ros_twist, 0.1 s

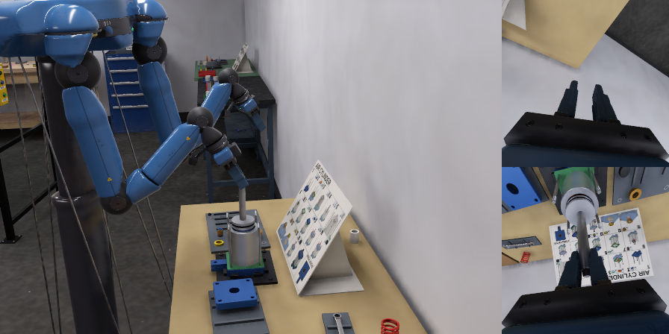R 448 -14 292, 47 17 -87, -34 94 0, 19. L 381 469 336, 40 33 -85, -64 77 0, 28. Base. Camera 870 -1439 843, -25 91 -32, 97 26 -3

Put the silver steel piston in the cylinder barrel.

right_twist: {linear: {x: -0.005, y: -0.006, z: -0.021}, angular: {x: 0.00, y: 0.00, z: 0.00}}
right_gripper: {position: 0.000}
left_twist: {linear: {x: 0.000, y: 0.000, z: 0.000}, angular: {x: 0.00, y: 0.00, z: 0.00}}
left_gripper: {position: 0.029}
cmd_vel: {linear: {x: 0.000, y: 0.000}, angular: {z: 0.00}}
